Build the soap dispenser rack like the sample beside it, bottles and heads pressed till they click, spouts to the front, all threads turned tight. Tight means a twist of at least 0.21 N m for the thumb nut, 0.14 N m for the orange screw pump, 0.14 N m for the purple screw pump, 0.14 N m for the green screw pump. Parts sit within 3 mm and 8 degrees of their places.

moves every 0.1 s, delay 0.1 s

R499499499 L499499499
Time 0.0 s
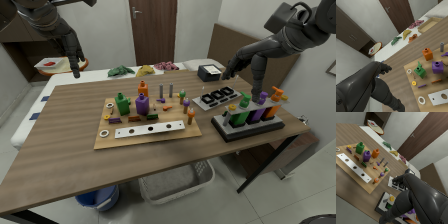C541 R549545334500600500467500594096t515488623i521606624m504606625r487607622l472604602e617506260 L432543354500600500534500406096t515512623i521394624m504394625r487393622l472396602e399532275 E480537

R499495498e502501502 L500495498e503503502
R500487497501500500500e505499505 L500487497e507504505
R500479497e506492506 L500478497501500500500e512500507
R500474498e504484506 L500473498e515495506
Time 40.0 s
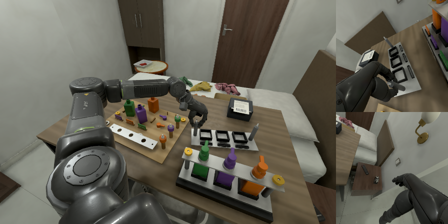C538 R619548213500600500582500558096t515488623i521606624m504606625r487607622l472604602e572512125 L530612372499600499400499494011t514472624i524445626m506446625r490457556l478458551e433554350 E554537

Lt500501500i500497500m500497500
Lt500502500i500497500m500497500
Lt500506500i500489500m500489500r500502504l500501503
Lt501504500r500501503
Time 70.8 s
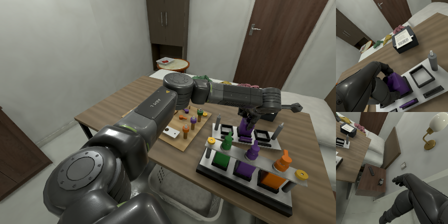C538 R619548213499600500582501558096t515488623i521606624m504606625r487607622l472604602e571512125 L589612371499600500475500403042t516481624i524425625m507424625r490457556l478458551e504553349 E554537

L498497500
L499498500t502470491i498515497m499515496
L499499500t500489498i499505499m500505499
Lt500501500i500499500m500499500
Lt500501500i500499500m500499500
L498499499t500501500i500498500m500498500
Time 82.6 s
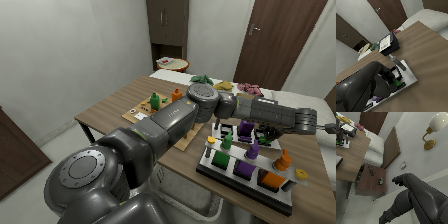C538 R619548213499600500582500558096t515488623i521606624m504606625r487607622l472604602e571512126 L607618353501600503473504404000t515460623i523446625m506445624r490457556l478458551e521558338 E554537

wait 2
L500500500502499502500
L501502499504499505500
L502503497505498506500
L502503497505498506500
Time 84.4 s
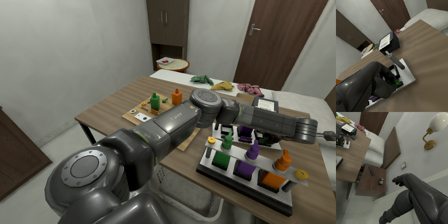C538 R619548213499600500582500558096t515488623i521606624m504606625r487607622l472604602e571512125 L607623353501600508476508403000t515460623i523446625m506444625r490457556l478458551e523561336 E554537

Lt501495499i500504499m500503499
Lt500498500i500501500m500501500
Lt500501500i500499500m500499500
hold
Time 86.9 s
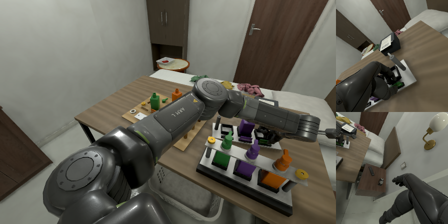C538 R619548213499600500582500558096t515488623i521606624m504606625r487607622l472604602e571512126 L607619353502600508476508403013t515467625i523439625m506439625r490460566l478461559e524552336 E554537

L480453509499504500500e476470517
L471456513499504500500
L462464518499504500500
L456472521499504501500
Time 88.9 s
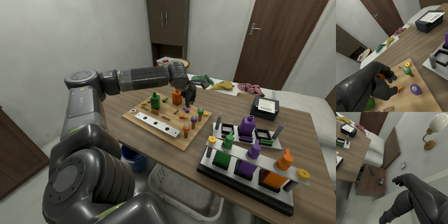C538 R619547212500600500582500558096t515488623i521606624m504606625r487607622l472604602e572512125 L520598394501600502451502413015t514468625i523438625m506438625r490460566l478461559e431549349 E554537

L452513523500504501500
L453514523500504501500
L453514523499504501500
L453515523499504500500
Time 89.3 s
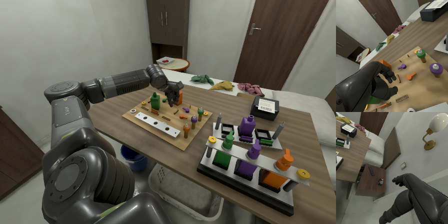C538 R619547212500600500582500558096t515488623i521606624m504606625r487607622l472604602e572512125 L500603404501600501446501416015t514468625i523438625m506438625r490460566l478461559e420554342 E554537

L456516522500504500500
L460515519500503501500
L470512515500503501500
L480509510
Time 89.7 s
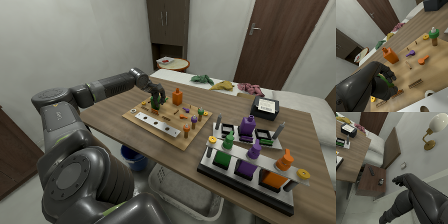C538 R619547212500600500582500558096t515488623i521606624m504606625r487607622l472604602e572512125 L482610413500600500441500419015t514468625i523438625m506438625r490460566l478461559e414556337 E554537

L491505505
hold
hold
hold
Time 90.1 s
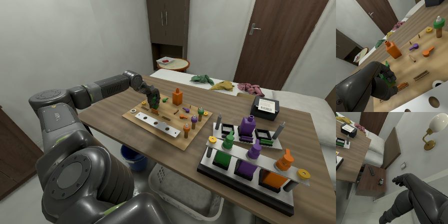C538 R619547212500600500582500558096t515488623i521606624m504606625r487607622l472604602e572512125 L476613416500600500440500420015t514468625i523438625m506438625r490460566l478461559e413557336 E554537

hold
hold
L504499499
L505500499
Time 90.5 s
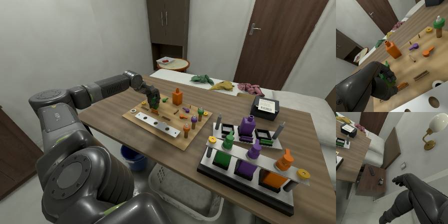C538 R619547212500600500582500558096t515488623i521606624m504606625r487607622l472604602e572511125 L476613416500600500440500420015t514468625i523438625m506438625r490460566l478461559e413557336 E554537

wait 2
L501499500
hold
L501500500
L500507500
L499515500
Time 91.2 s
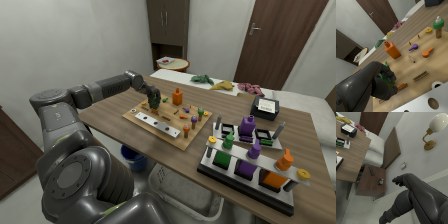C538 R619547212500600500582500558096t515488623i521606624m504606625r487607622l472604602e572511125 L477613415500600500440500420015t514468625i523438625m506438625r490460566l478461559e413557336 E554537

L499519500
L499522500499500501500t501497500i500501500m500501500
L498524499t501496500i500504500m500504500
L498526499t500494500
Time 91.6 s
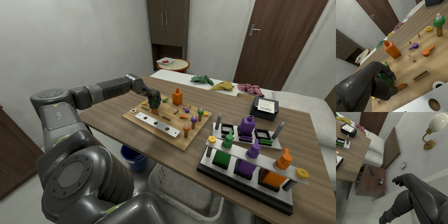C538 R619547213500600500582500558096t515488623i521606624m504606625r487607622l472604602e572512127 L477616417501600504440504420015t515467625i523438625m506438625r490460565l478461559e414556338 E554537

Lt500495500i500504500m500504500
Lt500495500i500504500m500504500
Lt500495500i500504500m500504500
Lt500496500i500505500m500504500
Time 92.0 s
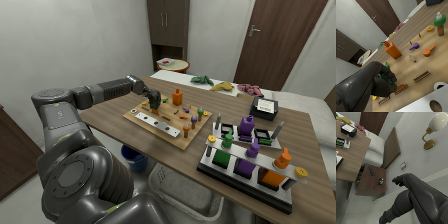C537 R619548213500600500582500558096t515488623i521606624m504606625r487607622l472604602e572511128 L478616419501600507440506420003t515461625i523443625m506443625r490461564l478461559e414556339 E554537

Li500505500m500504500
Lt500498499i500501500m500501500
Lt501493498i499502499m500502499r500499500l501500499
Lt501488496i499504498m500504498r500499498l501500497
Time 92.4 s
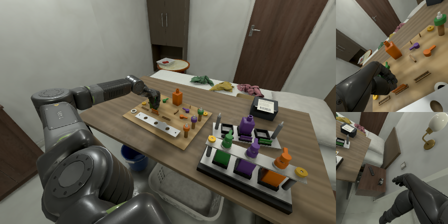C537 R619548214500600500582500558096t515488623i521606624m504606625r487607622l472604602e572511129 L477616419501600508441507420000t515458625i524447626m506447625r490461564l478461559e414556339 E554537

Lt501490497m500504498r500500497
Lt500497499i500502499m500501499r500500497l500500497
Lt500497499r499499499l500500498
Lr499498501l500499498
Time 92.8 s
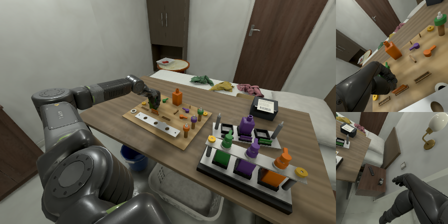C538 R619547213500600500582500558096t515488623i521606624m504606625r487607622l472604602e572511128 L478616419501600507440506420000t515455624i524447625m506447625r491462560l479461556e414556339 E554537

Lr499497502l500499499
hold
hold
L496518497
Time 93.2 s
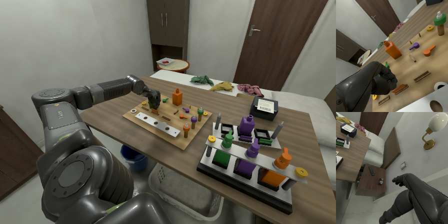C538 R619547213500600500582500558096t515488623i521606624m504606625r487607622l472604602e572511128 L477616419501600507440506420000t515456624i524447625m506447625r491461558l479460554e414556339 E554537

L496512497
L497503498e500503498
L498494499e499503499
L499487499e499502499
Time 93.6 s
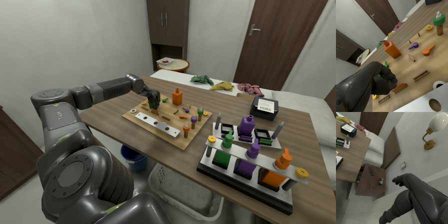C538 R619548213500600500582500558096t515488623i521606624m504606625r487607622l472604602e572511127 L477616417499600504440503420000t515456624i524447625m506447625r490460559l479460554e413557338 E554537

L500481499
L501475498
L502472498l500500501
L502470499t500505501i500495501m500495501r500500501
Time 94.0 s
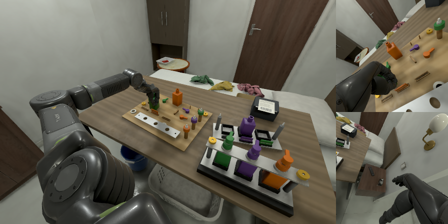C538 R619547212500600500582500558096t515488623i521606624m504606625r487607622l472604602e572512125 L476610416500600501440500420000t515456624i524447625m506447625r490459560l479460554e413558336 E554537

L501470501t500521502i503481502m500481502r500500502l501501503
L501475501t500532501i501476501m500472501l501501504
L502481500t500529499i499476499m500476499r500500502l501501503
L502490500r500500502l500500502
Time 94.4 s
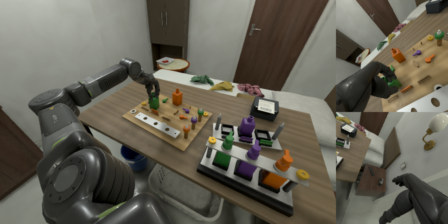C538 R619548212500600500582500558096t515488623i521606624m504606625r487607622l472604602e572512125 L476598416500600500440500420029t515474626i526431627m506429627r490459562l479460557e413557336 E554537

Lr500500502l500500501
Lm500498500r500500502
Li500499500
Lr500501501
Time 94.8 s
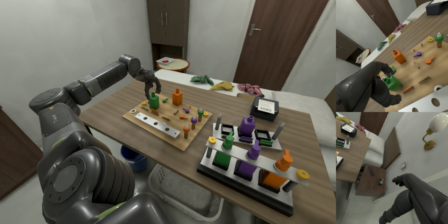C538 R619548212500600500582500558096t515488623i521606624m504606625r487607622l472604602e572512125 L476596416500600500440500420060t515491624i524416625m506416625r490459565l479461559e414557337 E554537

hold
L501499500r500500501
L501496506500499500500
L500493514500498500500
L498494526500496500500
L496498535500494500500
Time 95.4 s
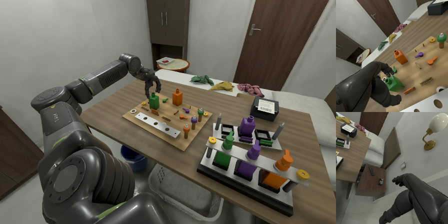C538 R619548212500600500582500558096t515488623i521606624m504606625r487607622l472604602e572512125 L476594418500600500441500419061t515491624i524416625m506416625r490460566l479461559e415556338 E554537

L496504532500494501500
L497507523500495501500
L499506512
hold
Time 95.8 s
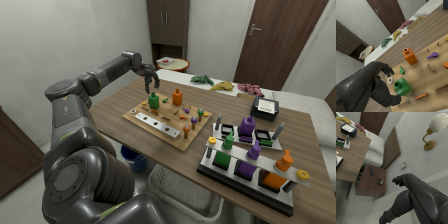C538 R619548212500600500582500558096t515488623i521606624m504606625r487607622l472604602e572512125 L474596430500600499447499415061t515491624i524416625m506416625r490460566l479461559e422553344 E554537

hold
hold
hold
L501503499500501500500
